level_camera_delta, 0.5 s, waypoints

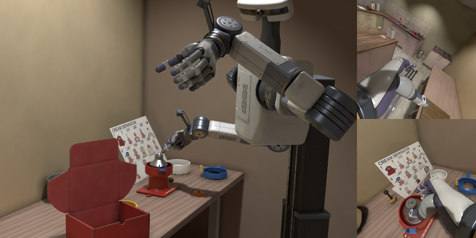R -46 532 2192, -73 69 2, 2 -1 100, 33, tips 15 14 124, 15 80 126, 7 43 73, -10 41 64, -22 40 58. L -19 97 1116, -84 46 -29, -33 -1 94, 96, tips 15 12 123, 21 -106 124, 4 -106 125, -13 -107 122, -28 -104 102. Base. Camera 723, 1 18 98, 100 -3 0

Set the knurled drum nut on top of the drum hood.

R520509571498504467499t500500500i501501500m500500500r500500501l500500501 L501500500 B500500500
